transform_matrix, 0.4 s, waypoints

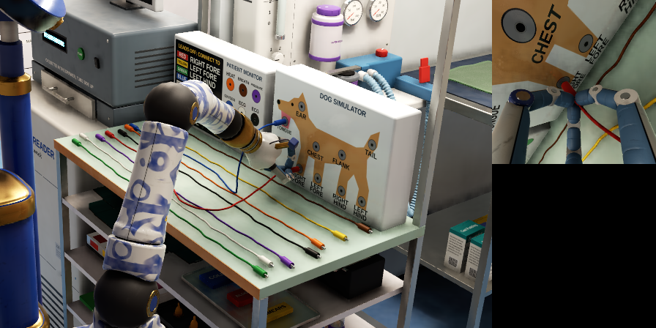R 645 260 54, 77 0 -64, -64 -1 -77, 4, tips 0 -8 131, 9 5 133, -9 5 133. Base. Camera -536 -1068 842, 57 72 -40, 80 -60 5
matrix: 0.002 -0.637 0.771 0.645 -1.000 -0.007 -0.003 0.260 0.007 -0.771 -0.637 0.054; gripper: 0.004; thumb: 0.000 -0.008 0.131; index: 0.009 0.005 0.133; middle: -0.009 0.005 0.133
base: 0.000 0.000 0.000

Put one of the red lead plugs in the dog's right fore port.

matrix: 0.002 -0.608 0.794 0.650 -1.000 -0.007 -0.003 0.259 0.007 -0.794 -0.608 0.054; gripper: 0.001; thumb: 0.000 -0.010 0.132; index: 0.007 0.004 0.132; middle: -0.007 0.004 0.132
